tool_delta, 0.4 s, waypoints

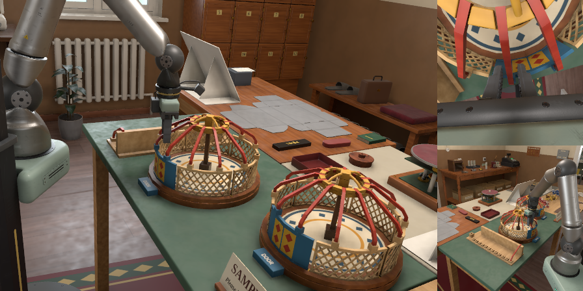R -104 472 1132, 1 100 0, 24 0 -97, 22. Base. Camera 596, 4 39 92, 100 -10 0

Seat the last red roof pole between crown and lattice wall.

R498498479500500501500 B500500500
